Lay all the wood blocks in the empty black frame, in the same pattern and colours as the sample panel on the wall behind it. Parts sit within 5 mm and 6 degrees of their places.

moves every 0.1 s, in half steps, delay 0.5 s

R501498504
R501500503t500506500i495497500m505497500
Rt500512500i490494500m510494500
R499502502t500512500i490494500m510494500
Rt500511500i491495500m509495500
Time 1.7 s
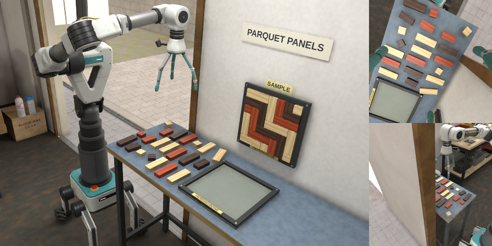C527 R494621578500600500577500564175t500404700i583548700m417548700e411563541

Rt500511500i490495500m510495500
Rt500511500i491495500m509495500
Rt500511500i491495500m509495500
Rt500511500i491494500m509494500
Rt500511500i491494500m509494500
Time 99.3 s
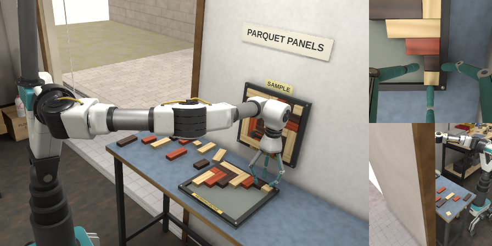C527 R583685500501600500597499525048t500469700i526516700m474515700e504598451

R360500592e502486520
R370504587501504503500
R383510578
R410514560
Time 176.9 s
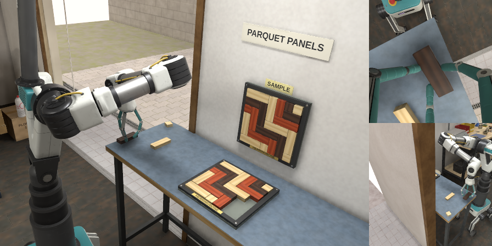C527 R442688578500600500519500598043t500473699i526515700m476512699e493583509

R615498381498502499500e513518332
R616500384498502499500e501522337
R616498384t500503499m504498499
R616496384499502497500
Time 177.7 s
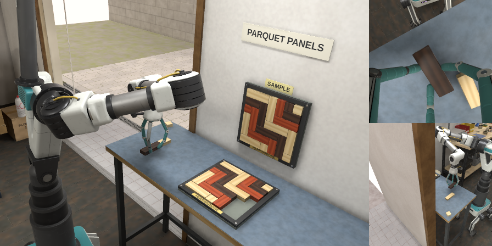C527 R475683545499600501521499598043t500473699i526515700m477513699e502582462

R617498382498502499500e456540400
R617498382e458542413
R616498384e462538429
R616496384499502497500m506501499e464532440
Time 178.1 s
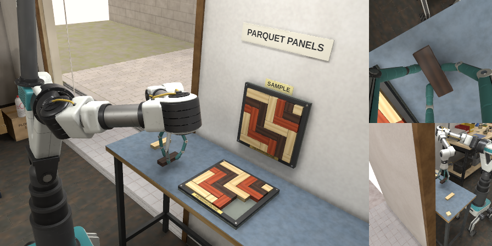C527 R498683523499600501522499597042t500473699i526515700m476511699e497589431

R617498382499504497500e470524455
R616498384
R615496383
R608498391499502497500
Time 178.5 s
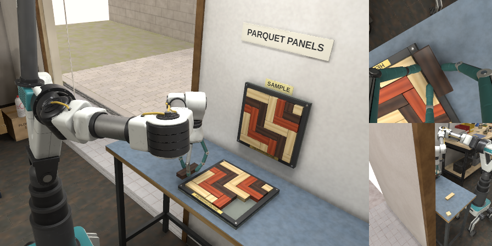C527 R518683503499600501523499597042t500473699i526515700m477512699e490596415

R596500402
R574506427499502497500
R550510449
R526510472
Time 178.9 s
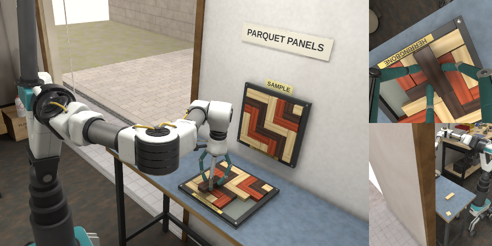C527 R539683484499600501525499597042t500473699i526515700m477512699e485600408

hold
R501498498
hold
hold
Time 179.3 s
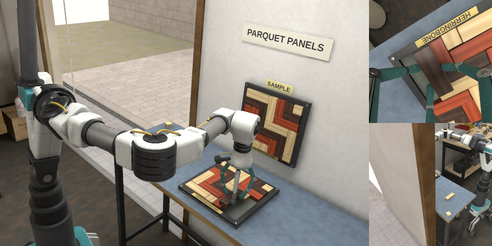C527 R554684468499600501526499597042t500473699i526515700m477512699e485601408

R496500501
R495504503498502499500
R495512503
R495518503t500502500m506502499
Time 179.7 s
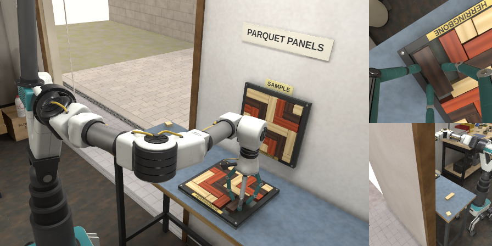C527 R557685466500600501526499597042t500473699i526515700m477512699e485602408

R496522501500500500500
R496522499
R498514499m504498499
hold
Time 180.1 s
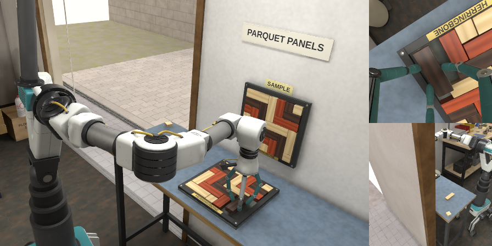C527 R557687466500600500526500596042t500473699i526515700m477512699e485602408

R497500501
hold
hold
R496498501t500501500i496498499m502500500
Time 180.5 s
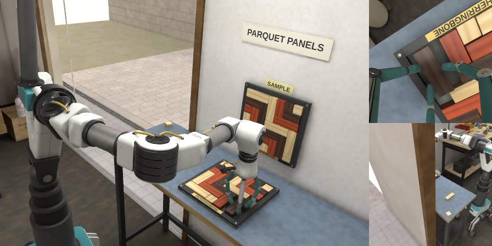C527 R557691466500600500526500596042t500473699i526515700m477513699e485603408

Rt500499500i500500501m500501500
R496500499i501500500m499501500
R498498499501500503500t500498500i501501500m499501500
R501496496511500512500t500498500i502501499m498501500
R501492496522500522500t500497500i502501500m497502500
